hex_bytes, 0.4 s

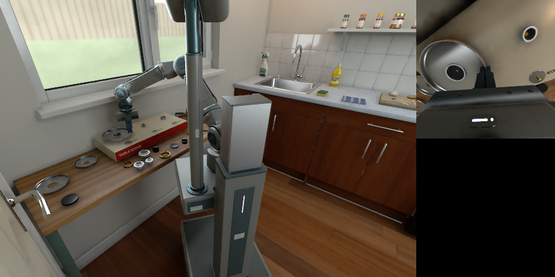R -444 514 1025, -1 100 -1, 89 2 45, 1. Base. Camera 605, 0 48 88, 100 0 0

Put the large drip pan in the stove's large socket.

8068008597F4800812DA4800800800
